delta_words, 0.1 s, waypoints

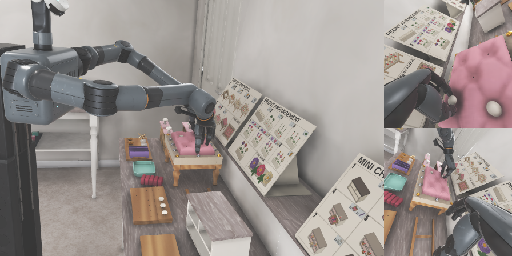R 75 482 1248, -1 100 0, 31 0 95, 76, tips 17 1 124, 28 93 125, 6 93 125, -13 40 66. L 75 566 1646, 10 99 5, -79 5 61, 7, tips 17 -32 123, 25 -64 125, 6 -45 63, -14 -43 57. Base. Camera 759, 3 32 95, 100 -8 0

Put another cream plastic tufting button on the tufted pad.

R right 0 tipaway 0 close 1t500500500i500500500m500500500r500500499 L down 2 tipaway 0 open 5t500504500i500497499m500500501r500500500 B500500500
